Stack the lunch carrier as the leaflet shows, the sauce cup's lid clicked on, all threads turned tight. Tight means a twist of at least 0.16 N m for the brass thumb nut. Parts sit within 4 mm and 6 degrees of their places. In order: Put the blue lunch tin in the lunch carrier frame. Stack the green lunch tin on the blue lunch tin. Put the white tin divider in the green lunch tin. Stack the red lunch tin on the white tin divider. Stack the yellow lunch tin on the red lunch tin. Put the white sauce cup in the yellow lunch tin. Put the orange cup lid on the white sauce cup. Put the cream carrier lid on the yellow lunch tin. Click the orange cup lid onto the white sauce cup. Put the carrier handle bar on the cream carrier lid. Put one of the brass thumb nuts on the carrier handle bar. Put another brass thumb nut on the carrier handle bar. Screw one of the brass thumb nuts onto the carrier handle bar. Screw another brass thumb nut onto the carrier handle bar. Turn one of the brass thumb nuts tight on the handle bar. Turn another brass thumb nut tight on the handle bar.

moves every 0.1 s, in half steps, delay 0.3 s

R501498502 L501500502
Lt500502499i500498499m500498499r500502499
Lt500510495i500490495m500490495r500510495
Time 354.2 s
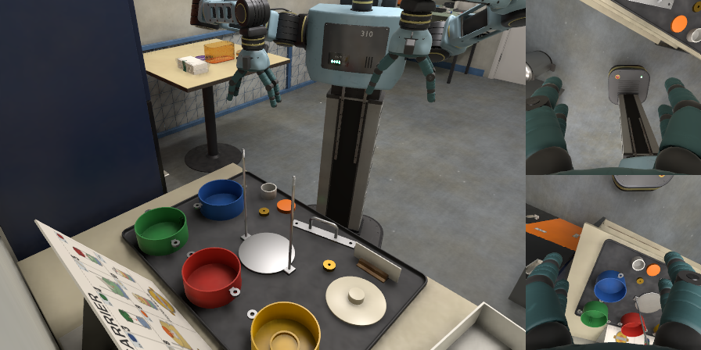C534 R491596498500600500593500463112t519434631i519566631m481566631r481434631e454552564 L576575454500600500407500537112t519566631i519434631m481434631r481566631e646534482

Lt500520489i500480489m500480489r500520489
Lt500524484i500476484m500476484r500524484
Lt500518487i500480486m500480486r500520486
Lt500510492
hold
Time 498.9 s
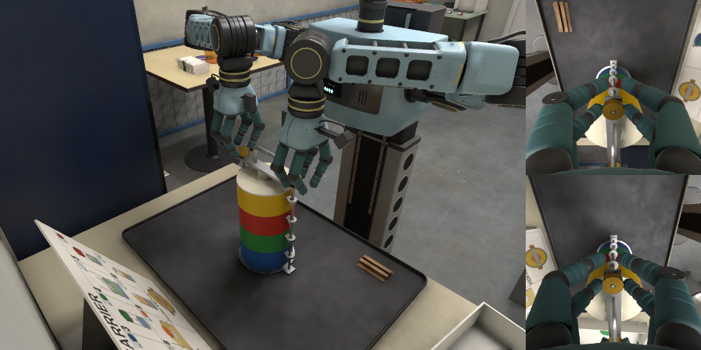C534 R485595425500600499587501549017t519483631i519516631m481519631r481479632e461551497 L515595391500600500413500450018t519518631i519484630m481480632r481520632e590544381

R497498503500480500500i500506500m500506500r500496499 L505500502501480502500m500495499r500505499
R485500501500400500500m500503499 L518498504499400503500t500503500i500497500r500503499
R478500499500360500500 L524498506498360501500m500499499
R478500493500344500500 L523498511500344500500e519478506
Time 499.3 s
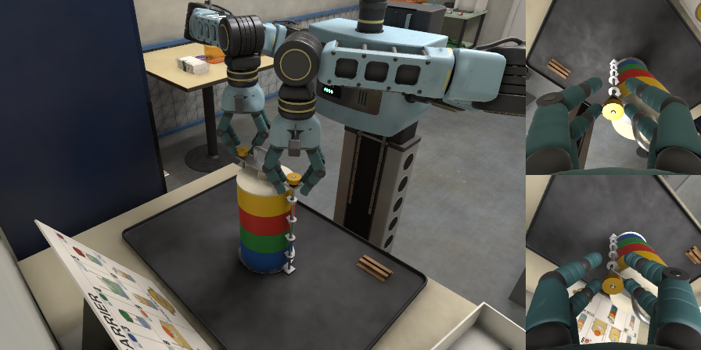C534 R488595426500600500599500489030t519476631i519523631m481524632r481477631e462548497 L512595390500600500401500511030t519523631i519477631m481476632r481524632e588545380

R479500488500338500500 L522498515500338500500e517478507
R482498485500336500500 L518498521500336500500e513476508
R487498481498336501500t500505500i500496500m500496500r500505500 L515498524500336500500t500495500i500505500m500504500r500495500e510476509
R493498479498336501500i500495500 L509498526500336500500
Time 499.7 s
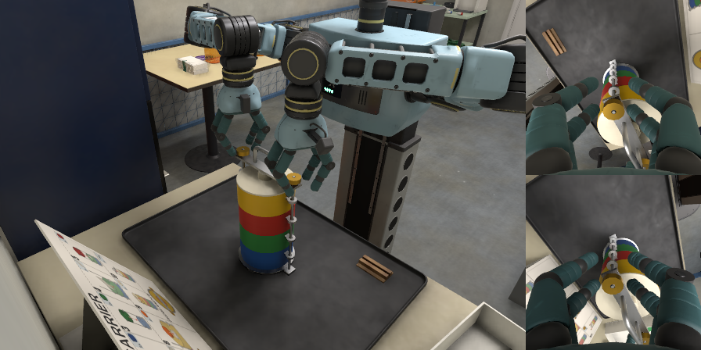C534 R485595425500600500585500553033t519475631i519524631m481525631r481475631e461551497 L515595391500600500415500447033t519525631i519476631m481475631r481525631e591543381

R499500479498342501500t500505500m500496500r500505500 L505500526502342499500t500495500i500505500m500504500r500495500
R501500485498380501500t500503500i500496500m500496500r500504500 L503500520502380499500t500497500i500503500m500504500r500496500
R501500491498428501500t500507498i500489497m500489497r500512497 L501500515502428499500t500493497i500511496m500510497r500489496
Rt500516493i500475489m500475489r500526488 L501498508t500485494i500523490m500523491r500477490
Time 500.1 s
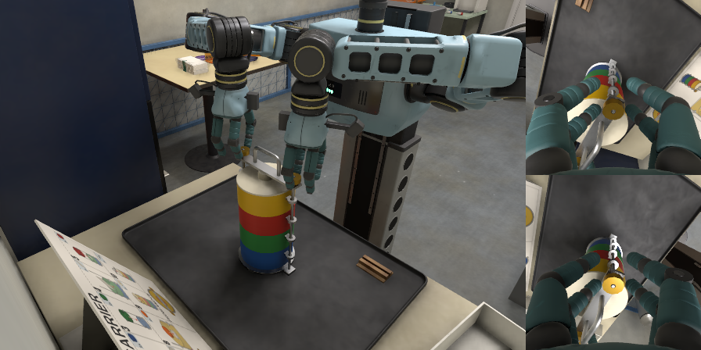C534 R483595422501600500512500599025t519480631i519521631m481522631r481479631e462554494 L517595394500600499488499401025t519521631i519479631m481478631r481522631e593539382

Rt500499501i500501501m500499501r500501500 L501498504500488500500t500501500i500499500m500502500r500499500
Li500492503m500501501
Rm500499501
Rt500497501r500502500
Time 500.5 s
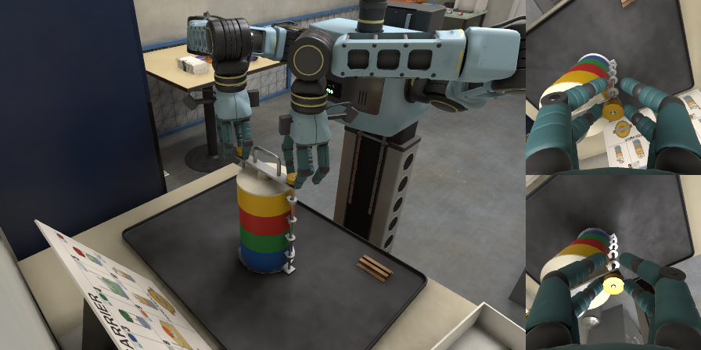C534 R483595420500600500471500596000t519491627i519506626m481518630r481482631e463554492 L517595396500600500528500404000t519510628i519494626m481481630r481518630e592538383

R501500504500506500500m500497500 L501500502500506500500t500501501m500503500r500498500
R500498511500544500500i500501500r500503500 L501500496500544500500r500497500
R500498519500592500500m500497499 L502500487500592500500m500504499
R502500525500632500500r500504499 L500500481500632500500e497520491
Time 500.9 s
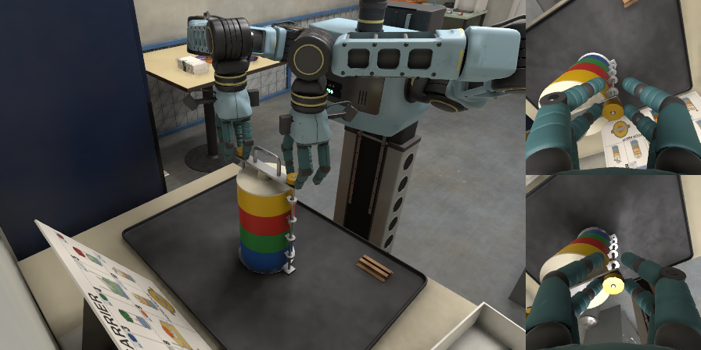C534 R483595420500600500471500596019t519482631i519517631m481520632r481480632e463554493 L517595396500600500529500404019t519518631i519483631m481480632r481520631e592538383

R505500526500652500500 L496500478500652500500r500496499e495520491
R511500526502660499500m500497499r500505499 L491498480498660501500m500504499
R515500524502664499500r500505498 L485498482498664501500
R520498520502664499500r500506498 L482498485498666501500m500505498r500496499
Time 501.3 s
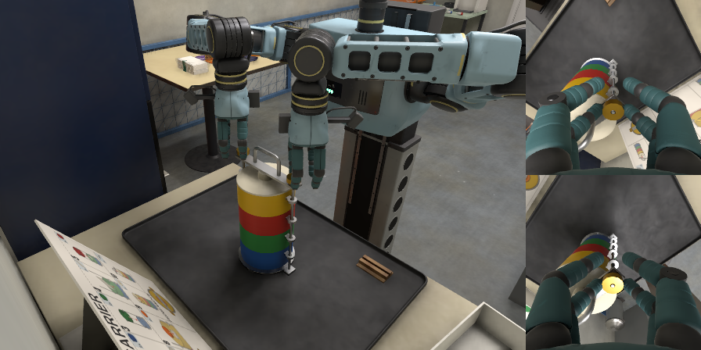C534 R483595422500600499518501598020t519482631i519518631m481519632r481480632e461553495 L517595394500600501482501402020t519518631i519482631m481480632r481520632e593541382

R522498515502664499500m500496499 L480500490500666500500
R525498510500664500500m500496498r500507498e507476502 L477500495500664500500m500506498r500495499e474516499
R525498506500654500500t500496500i500504500m500500498r500503498 L477500502500654500500t500504500i500495500m500501498r500500499
R513498506500576500500t500493500i500507500m500504498r500499498 L489498504498576501500t500506500i500493500m500498499r500503499
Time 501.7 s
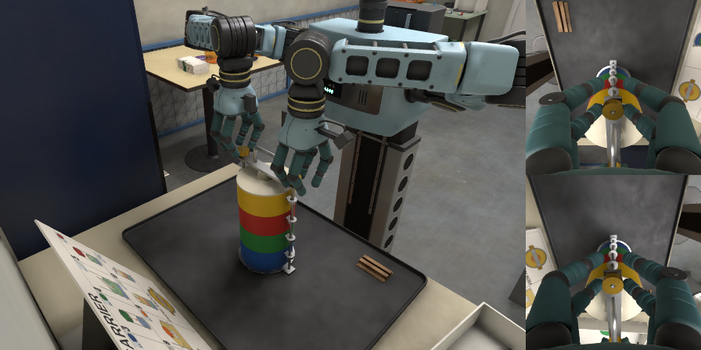C534 R486595425500600500592500539020t519482631i519518631m481519632r481480632e461551497 L514595391500600500408500461020t519518631i519482631m481480632r481519632e590544380

R498498505499480498500m500504499r500498498 L505498502499480503500m500497499r500503499
R486498503499402498500m500504500r500498499 L518498502499400503500m500497499r500503499
R478500499500360500500 L524498506500360500500m500497500r500503500e522484503
R478500493500344500500m500502501r500498501 L523500511500344500500
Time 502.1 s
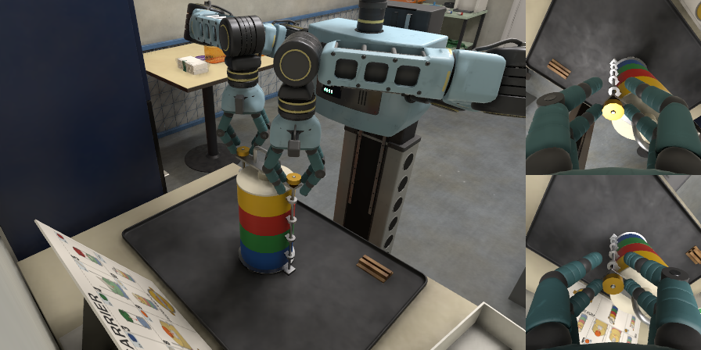C534 R488595426500600500599500485029t519477631i519522631m481521630r481479631e462548497 L512595390501600500401501516029t519523631i519478631m481479631r481521631e588546380

R479500488500338500500r500498501 L522498515500338500500
R484500485500336500500 L519500519500336500500m500499501
R487500481498336501500t500506500i500495500m500496501r500503501 L515498524500336500500t500495500i500504500m500503501r500496500e510476509
R493500479498336501500m500495500r500504500 L509498526502336499500i500505500e502472512
